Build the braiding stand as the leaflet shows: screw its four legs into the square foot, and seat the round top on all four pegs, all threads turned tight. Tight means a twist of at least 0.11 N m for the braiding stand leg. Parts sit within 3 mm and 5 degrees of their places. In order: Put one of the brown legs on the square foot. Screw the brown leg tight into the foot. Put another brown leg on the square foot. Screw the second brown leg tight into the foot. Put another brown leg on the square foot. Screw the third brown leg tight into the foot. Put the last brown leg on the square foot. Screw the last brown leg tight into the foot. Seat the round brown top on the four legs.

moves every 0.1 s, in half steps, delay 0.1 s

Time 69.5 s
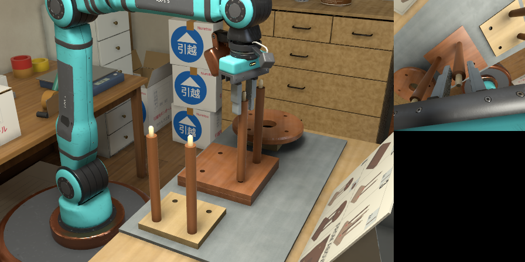C527 R527607489500600500425500434030

hold
hold
hold
R499498501500508500500
R499498501500546500500
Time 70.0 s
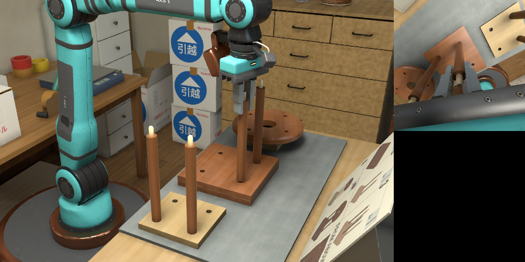C527 R527607489500600500425500434021

R499498502500592500500
R497498500500626500500
R497498501500644500500
R497498501500650500500
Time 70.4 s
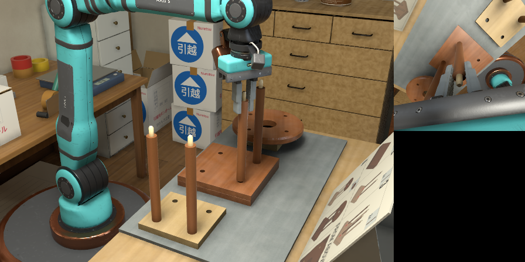C527 R527608489500600500403500475021

R498498502500652500500
R498498500500654500500
R498498501500654500500
R498498501500654500500
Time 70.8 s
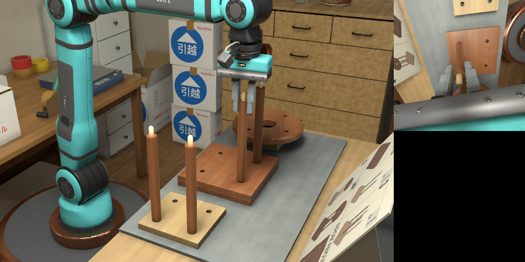C527 R527608489500600500416500554021

R498498501500654500500
R499498502500654500500
R497498501500654500500
R498498501500654500500
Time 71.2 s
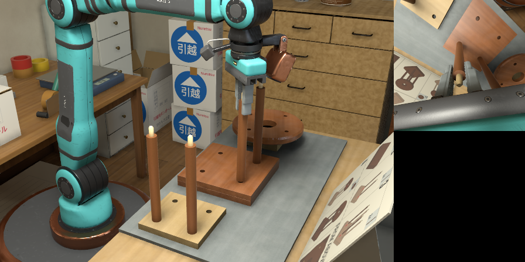C527 R527608489500600500495500600021

R498498502500652500500
R498498500500652500500
R498498501500654500500
R498498501500654500500
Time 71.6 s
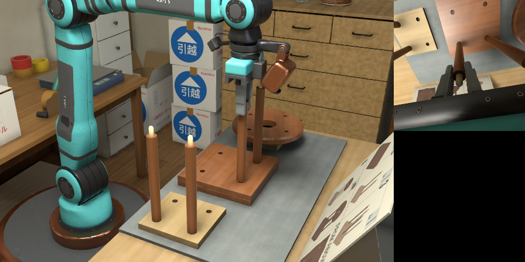C527 R527608489500600500571500571021

R499498501500654500500
R499498502500654500500
R497498501500654500500
R498498502500654500500
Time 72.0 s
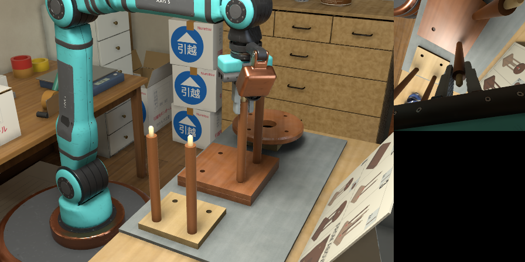C527 R527608489500600500600500495021

R498498502500654500500
R498498501500654500500
R498498501500652500500
R498498501500652500500
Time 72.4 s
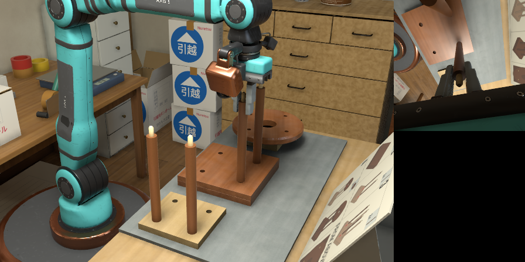C527 R527608489500600500571500429021

R499498502500654500500
R499498502500654500500
R498498501500646500500
R498498500500606500500
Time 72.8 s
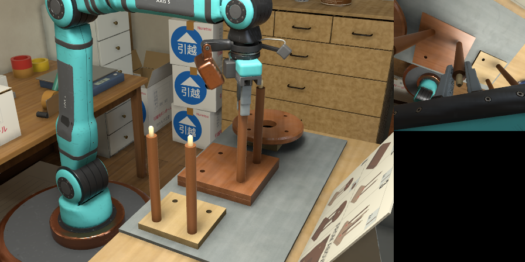C527 R527608489500600500485500401021

R498498500500562500500
hold
hold
hold
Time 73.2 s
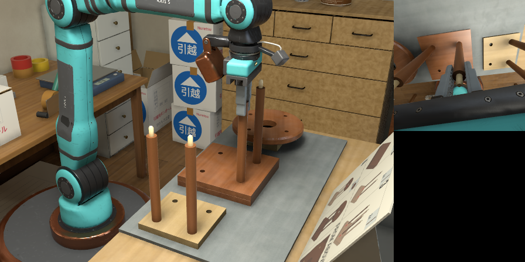C527 R527608489500600500460500408021

hold
R498498501500500500510
R498498501500500500509
hold
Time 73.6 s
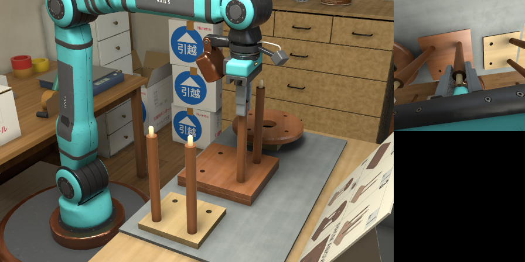C527 R527608489500600500459500409030

hold
R498496501500492500500
R498496501500454500500
R498496501500408500500
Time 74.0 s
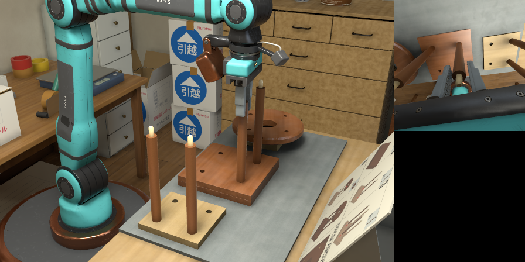C527 R527608489500600500465500406030

R498498501500374500500
R499498502500356500500
R498498502500350500500
R498498502500346500500
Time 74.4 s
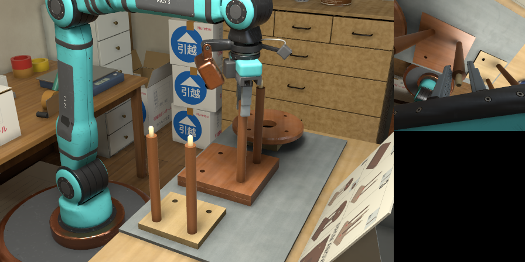C527 R527608489500600500545500411030

R497498501500346500500
R499498502498346499500
R499498501499346499500
R498498501499346498500
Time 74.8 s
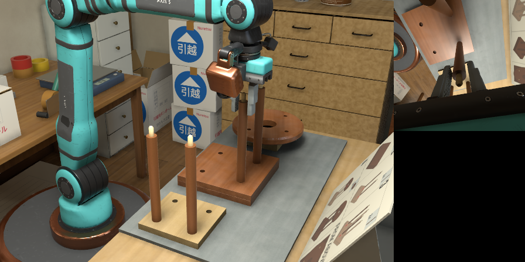C527 R527608489500600500593500464030

R498498501500348500500
R498498500500348500500
R498496500500348500500
R498496501500346500500
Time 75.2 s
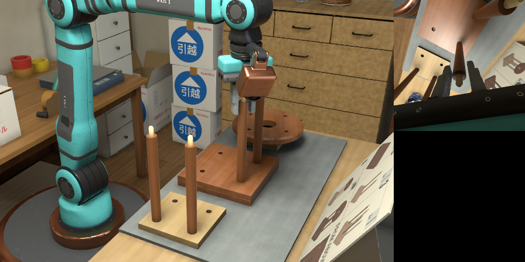C527 R527608489500600500584500554030

R499496502500346500500
R499498502500346500500
R498498501502346499500
R498498501502346499500
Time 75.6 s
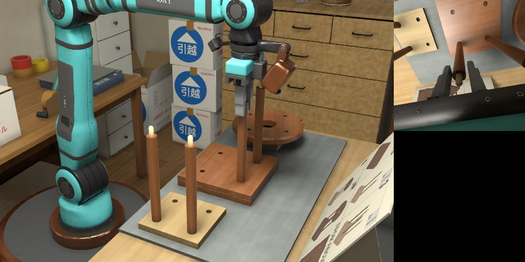C527 R527608489500600500526500596030

R498498501502346499500
R498498500500346500500
R498498502500348500500
R499498502500348500500
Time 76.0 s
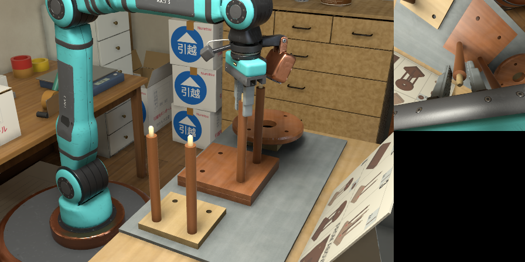C527 R527608489500600500446500584030

R499498502500346500500
R499498501500346500500
R498498501500346500500
R498496501500346500500
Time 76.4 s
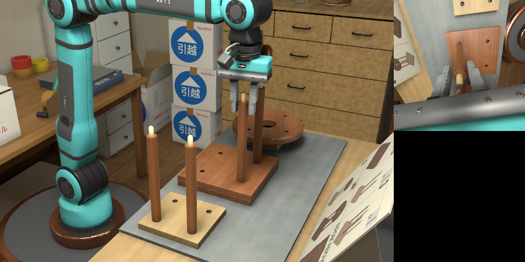C527 R527608489500600500401500516030

R498496500500346500500
R498498500500354500500
R498498501500394500500
R499498502500438500500
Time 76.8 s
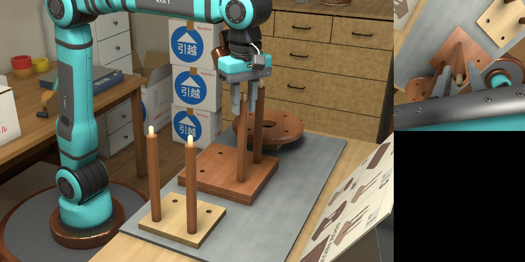C527 R527608489500600500421500438030

hold
R499498502500492500470
hold
hold
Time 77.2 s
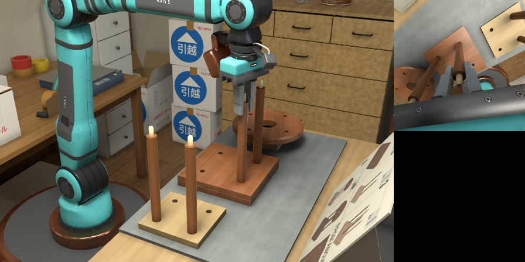C527 R527608489500600500426500433021

hold
R499498501499508501500
R499498501500546500500
R499498502500592500500
R497498500500628500500
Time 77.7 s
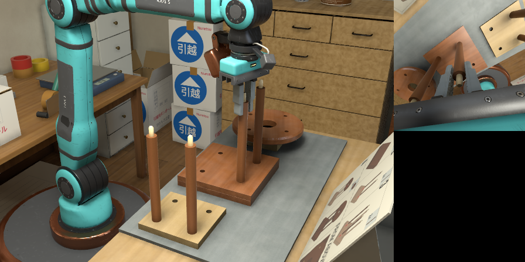C527 R527608489500600500418500442021

R497498501500644500500
R497498501500650500500
R498498502500652500500
R498498502500654500500
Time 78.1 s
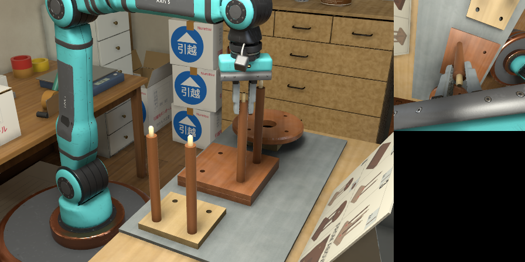C527 R527608489500600500401500516021

R499498502500654500500
R498498501500654500500
R498498501500654500500
R499498502500654500500
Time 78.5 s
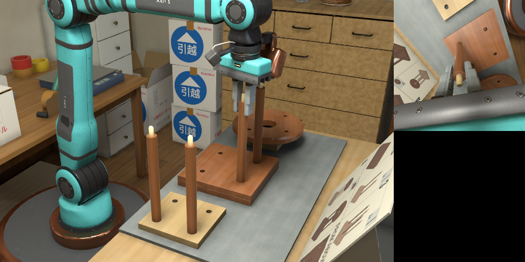C527 R527608489500600500446500584021

R499498502500654500500
R499498502500652500500
R500498500500652500500
R500498500500654500500
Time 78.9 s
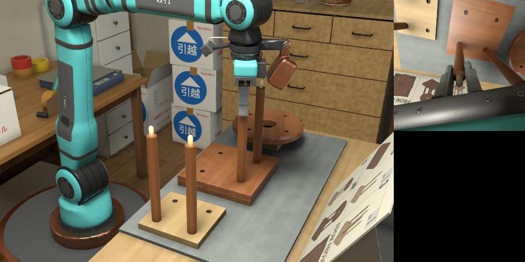C527 R527608489500600500526500597021

R500498500500654500500
R498498501500654500500
R499498501499654499500
R499498502498654499500
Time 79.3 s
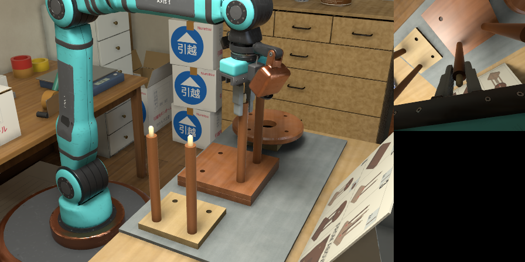C527 R527609489500600500593500536021

R500498500500654500500
R498498500500654500500
R498498500500652500500
R498498501500652500500
